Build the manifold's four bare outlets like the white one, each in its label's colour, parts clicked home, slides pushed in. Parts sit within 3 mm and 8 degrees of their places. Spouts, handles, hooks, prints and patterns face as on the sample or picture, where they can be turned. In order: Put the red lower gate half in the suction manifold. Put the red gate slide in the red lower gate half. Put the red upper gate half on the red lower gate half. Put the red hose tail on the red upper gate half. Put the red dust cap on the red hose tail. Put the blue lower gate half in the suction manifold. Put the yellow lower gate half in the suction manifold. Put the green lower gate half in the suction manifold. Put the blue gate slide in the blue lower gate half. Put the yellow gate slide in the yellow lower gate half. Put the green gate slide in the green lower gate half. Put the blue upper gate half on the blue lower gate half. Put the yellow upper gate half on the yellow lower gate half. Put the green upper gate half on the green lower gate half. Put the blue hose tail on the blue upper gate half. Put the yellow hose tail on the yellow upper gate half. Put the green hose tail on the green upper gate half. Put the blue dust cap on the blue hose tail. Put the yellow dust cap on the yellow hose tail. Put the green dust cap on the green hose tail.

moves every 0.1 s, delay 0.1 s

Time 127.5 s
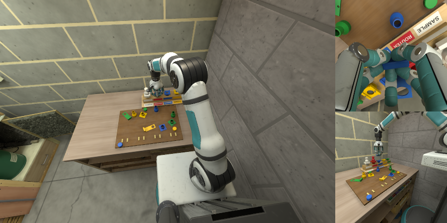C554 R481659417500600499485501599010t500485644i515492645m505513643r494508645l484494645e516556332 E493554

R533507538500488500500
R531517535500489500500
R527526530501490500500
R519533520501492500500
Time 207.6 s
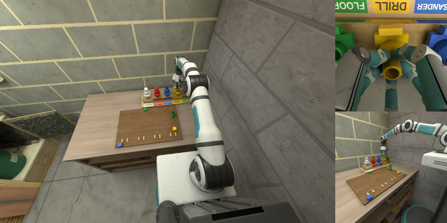C554 R521676451499600500430499571018t500484647i516495646m511514646r490514647l485495645e532586353 E493554

R501518498
R501521498
hold
hold
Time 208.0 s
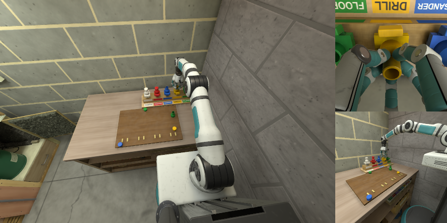C554 R521676452498600501430498571018t500484647i516495646m511514646r490514647l485495645e531587355 E493554

R501515498
R501508498
R500503498
R500499498
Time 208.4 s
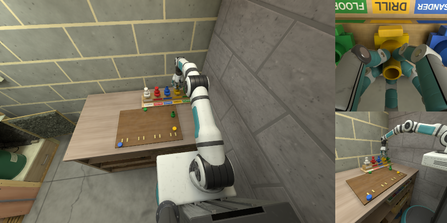C554 R521675451499600500430499571018t500484647i516494646m511514646r490514647l485495645e532586353 E493554

R501498498
hold
hold
Rt500511494i485505491m490487491r510486491l514504492
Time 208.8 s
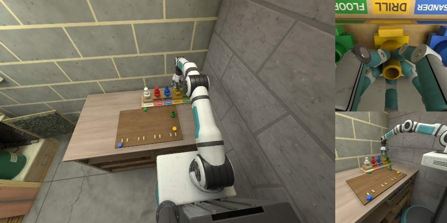C554 R521675450499600500430499571018t500484647i516495646m510514646r490514647l485495645e532585352 E493554

Rt500499500i499500500m500499500r500499500l501500500
Ri501500500m501500500r500501500l499500500
Rm500500499
R501499499t500500499i500500499m500500499r500500499l500500499
Rt500499499i500500499m500500499r500500499l500500499
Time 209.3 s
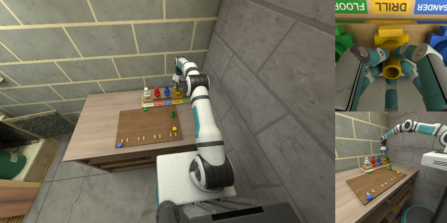C554 R521675450499600500430499571022t500482647i518494647m512516647r489516648l482495646e532585352 E493554

Rt500495499i504499499m502503499r497503499l496498499
Rt500491500i508497500m505507500r495507499l491497500
Rt500493500i507498500m504506500r495506499
Ri504499500m502503500r498503500l496498501
